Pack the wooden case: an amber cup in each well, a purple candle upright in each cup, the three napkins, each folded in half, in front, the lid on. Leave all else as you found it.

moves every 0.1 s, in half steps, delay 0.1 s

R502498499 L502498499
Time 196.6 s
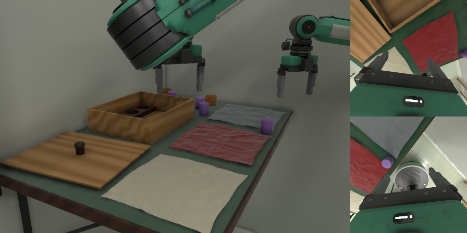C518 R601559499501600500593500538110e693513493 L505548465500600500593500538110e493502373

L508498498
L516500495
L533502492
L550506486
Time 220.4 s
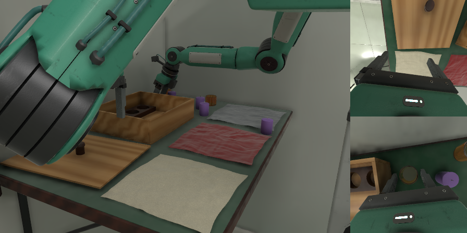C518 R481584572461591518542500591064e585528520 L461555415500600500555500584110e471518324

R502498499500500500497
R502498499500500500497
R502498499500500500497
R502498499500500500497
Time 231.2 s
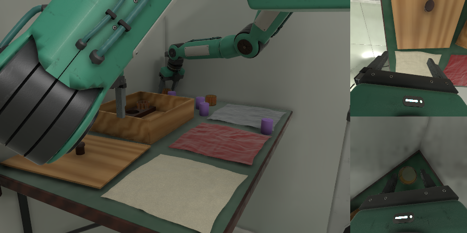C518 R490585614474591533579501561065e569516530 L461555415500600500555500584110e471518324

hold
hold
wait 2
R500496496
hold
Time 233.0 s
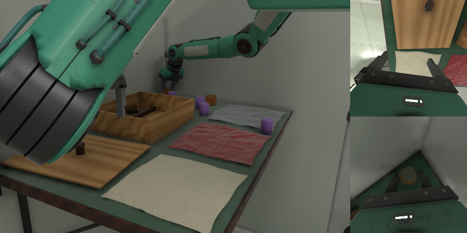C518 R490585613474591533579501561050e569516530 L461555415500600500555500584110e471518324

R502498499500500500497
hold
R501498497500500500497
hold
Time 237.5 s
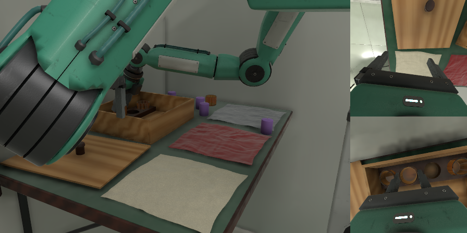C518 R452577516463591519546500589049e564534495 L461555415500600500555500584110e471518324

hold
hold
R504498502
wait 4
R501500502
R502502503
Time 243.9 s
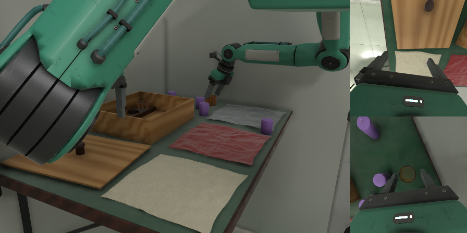C518 R541583583469591529567500574065e632525512 L461555415500600500555500584110e471518324

R499506498
hold
hold
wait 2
R502498499500500500497
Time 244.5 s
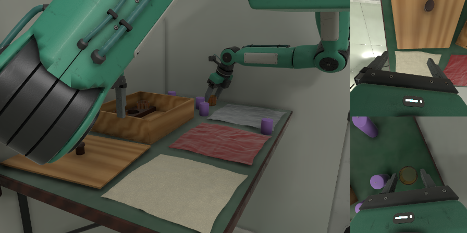C518 R541585583469591529567500574065e632526512 L461555415500600500555500584110e471518324

hold
R502498499500500500497
R502498499500500500497
R502498499500500500497
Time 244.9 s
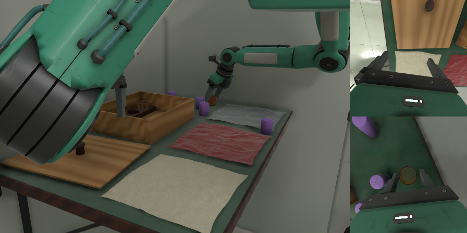C518 R541585583469591529567500574059e632525512 L461555415500600500555500584110e471518324

R501498497500500500497
R501498497500500500497
R501498497500500500497
R502498499500500500497
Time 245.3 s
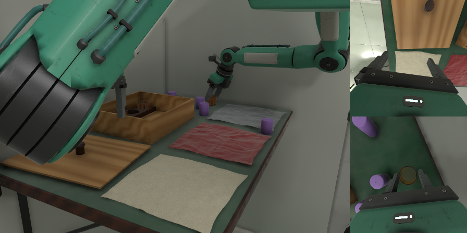C518 R541585583469591529567500574052e632525512 L461555415500600500555500584110e471518324

R502498499500500500497
R502498499500500500497
R502498499500500500497
R502498499500500500497
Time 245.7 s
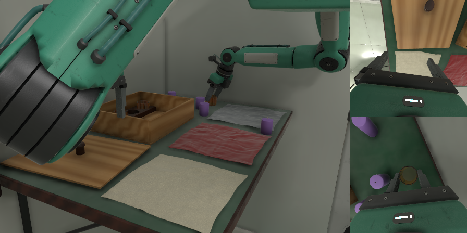C518 R541585583469591528567500574049e632525512 L461555415500600500555500584110e471518324

hold
R499498498500500500497
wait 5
R501498497
hold
hold
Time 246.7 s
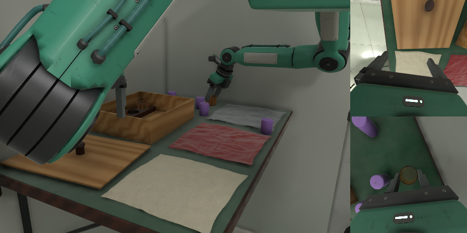C518 R541585583469591528567500574048e632525512 L461555415500600500555500584110e471518324

hold
R502490496
R502480496
R504462495
R508448493
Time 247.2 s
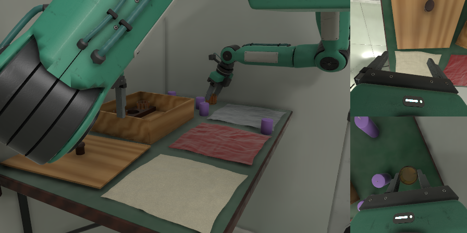C518 R541581582469591528567500574048e633525512 L461555415500600500555500584110e471518324

R509438492
R506430491
R502428492
R494432490
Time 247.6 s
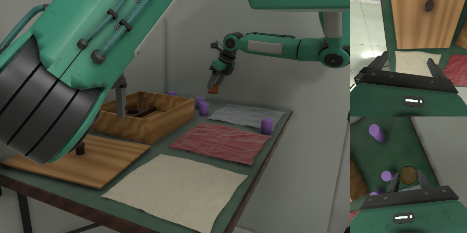C518 R542567581469591528567500574048e637521515 L461555415500600500555500584110e471518324

R474448481501498502500
R455466469501496502500
R438484460500494500500
R428492455500492500500
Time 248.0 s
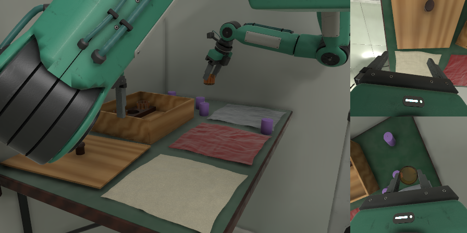C518 R534559575468591528565500576048e633522517 L461555415500600500555500584110e471518324

R422496452500492500500
R422498452500492500500
R422496452501492502500
R426496451501494502500
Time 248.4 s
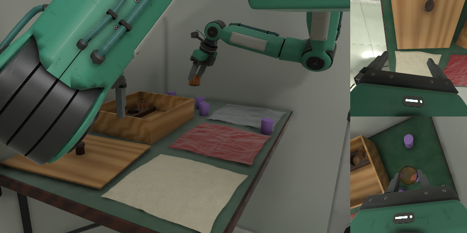C518 R517559565467591526561500579048e620527517 L461555415500600500555500584110e471518324

R423496451500492500500
R424498452500492500500
R424498452498492501500
R424496452498494501500
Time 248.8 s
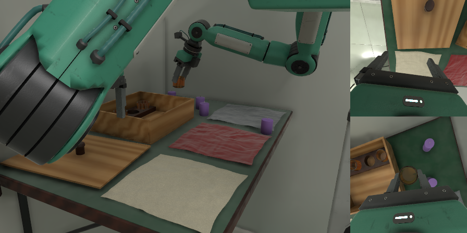C518 R500559555465591524557500582048e606530516 L461555415500600500555500584110e471518324

R424496452501494502500
R422496452501492502500
R424498452500492500500
R425496454500492500500
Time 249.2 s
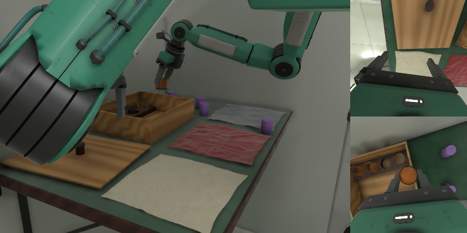C518 R484559545464591522552500585048e591532513 L461555415500600500555500584110e471518324

R424498452501492502500
R426498451501492502500
R432504457500494500500
R443512467500496500500
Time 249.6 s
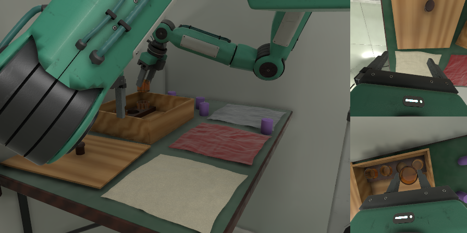C518 R468560535463591521548500588048e577532510 L461555415500600500555500584110e471518324

R461530479
R478544490498498501500
R490548499
R495546503
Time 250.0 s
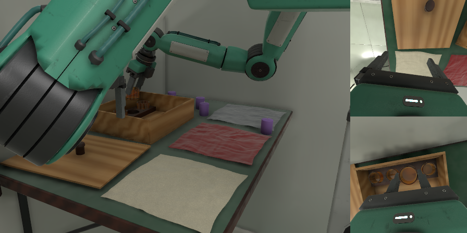C518 R461568532463591520547500589048e572532507 L461555415500600500555500584110e471518324

R498542504501500502500
R499536503
R500524500
R500514500
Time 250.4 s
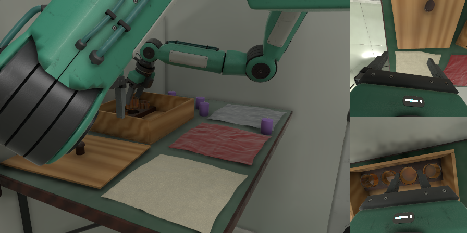C518 R460577533462590520547500589048e572533505 L461555415500600500555500584110e471518324

R500504500
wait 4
R503498501
hold
R504498500
hold
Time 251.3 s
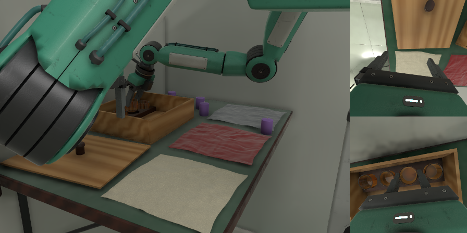C518 R460578533462590520547500589048e572533505 L461555415500600500555500584110e471518324

R503498501
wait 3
R504500500
R506502499
R506508499
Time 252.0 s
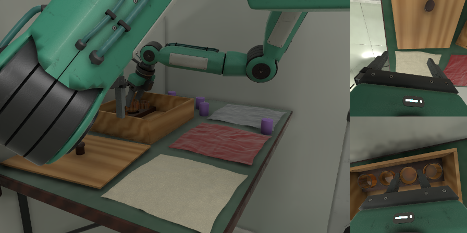C518 R461578533462590520547500589048e573533505 L461555415500600500555500584110e471518324

R504512500
R503516501
R502518499
R502516499
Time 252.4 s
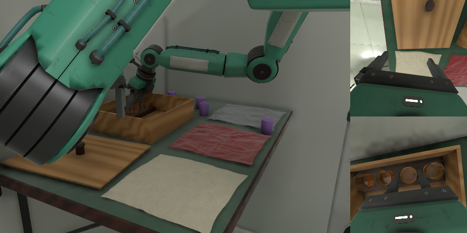C518 R461582533462590520547500589048e573534504 L461555415500600500555500584110e471518324

R502512499
R502506499
hold
hold
